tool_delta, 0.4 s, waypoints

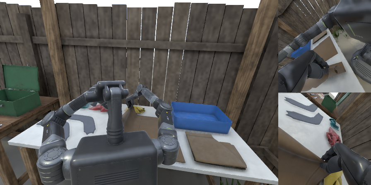R -66 542 1045, 0 100 0, -95 0 31, 2, tips 16 33 125, 22 49 125, 2 50 126, -13 48 122, -27 49 109. L -128 447 656, 0 100 0, -100 0 0, 0, tips 14 -40 125, 22 -51 126, 2 -49 125, -13 -47 121, -27 -49 109. Base. Camera 641, 1 35 94, 100 -4 0

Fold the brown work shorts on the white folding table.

R501501500500500500499t504541480i496478489m503489494r500499499l500500500 L500501500500500500500t506464480i496524488m503509495r500500500l500500500 B500500500
